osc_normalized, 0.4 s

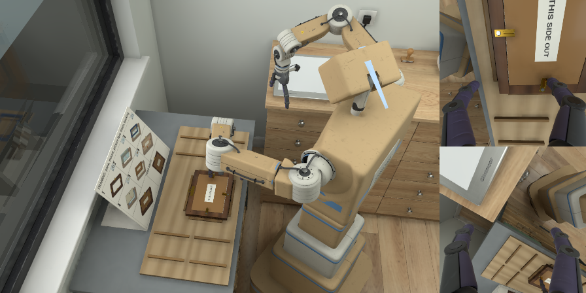R 431 -233 205, 0 0 -100, -87 49 0, 126, tips 0 -74 146, 0 74 147. L 417 167 49, -3 -2 -100, 86 50 -4, 115, tips 0 66 146, 0 -65 147. Base. Camera -255 993 1531, 41 -49 -77, -78 -62 -3

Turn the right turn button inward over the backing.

[0.000, 0.000, 0.000, 0.000, 0.000, 0.000, -1.00, 0.000, 0.000, 0.000, 0.000, 0.000, 0.000, -0.001, -0.003, 0.044, 0.000, 0.000, 0.000, -0.82, 0.000, 0.000, 0.000, 0.000, 0.000, 0.000, 0.000, 0.000, 0.000]
